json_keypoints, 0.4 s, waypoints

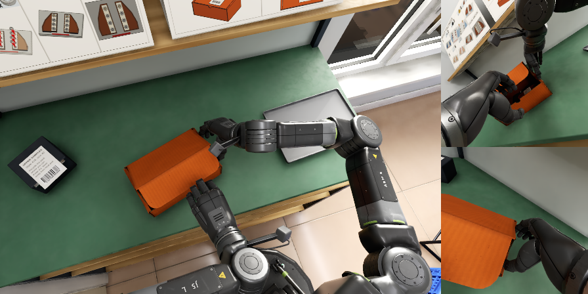R 554 -114 938, 1 30 -96, 99 -13 -3, 68, tips 16 6 124, 22 90 125, 4 87 125, -13 88 122, -27 90 109. L 423 -16 992, 42 -7 -90, -89 16 -43, 48, tips 15 -16 124, 21 -78 125, 4 -80 125, -13 -79 122, -27 -81 109. Base. Camera 308 65 1652, 29 -26 -92, -61 -79 3
{"right": {"points": [552.1, -149.1, 1052.1, 510.2, -107.7, 938.7, 597.5, -119.6, 936.3], "thumb": [15.9, 5.7, 123.9], "index": [22.1, 90.2, 124.9], "middle": [3.7, 87.5, 125.4], "ring": [-12.8, 87.9, 121.6], "little": [-27.2, 89.7, 109.0]}, "left": {"points": [371.9, -7.4, 1099.9, 392.7, -10.6, 977.0, 453.0, -21.4, 1006.3], "thumb": [14.7, -15.9, 124.2], "index": [20.7, -77.9, 125.0], "middle": [4.3, -79.6, 125.0], "ring": [-12.7, -78.7, 121.8], "little": [-27.4, -80.9, 109.3]}, "base": [0.0, 0.0, 0.000]}

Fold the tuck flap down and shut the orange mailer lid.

{"right": {"points": [553.3, -145.1, 1030.3, 509.1, -105.8, 917.6, 593.4, -117.2, 912.7], "thumb": [15.1, 7.4, 124.3], "index": [21.4, 86.9, 125.1], "middle": [3.7, 87.3, 125.4], "ring": [-12.8, 88.1, 121.6], "little": [-27.2, 89.6, 109.3]}, "left": {"points": [425.0, -2.5, 1157.0, 425.7, -2.3, 1031.7, 492.7, -17.3, 1052.6], "thumb": [14.8, -13.5, 124.2], "index": [20.7, -80.2, 125.0], "middle": [4.4, -79.9, 125.0], "ring": [-12.6, -81.0, 121.8], "little": [-27.4, -82.7, 109.2]}}
